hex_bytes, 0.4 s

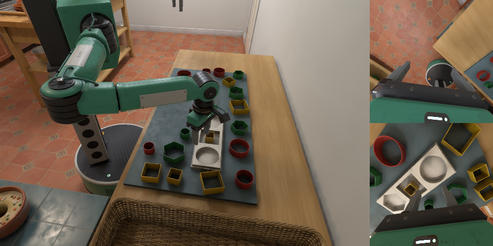R 57 554 558, 0 100 0, -63 0 -77, 56. L -48 367 1557, 0 100 0, 39 0 -92, 110. Base. Camera 1448, 0 66 75, 100 0 0

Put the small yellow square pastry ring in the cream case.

8269D57FE7EE806B7B7DC800800800800800800000800800800
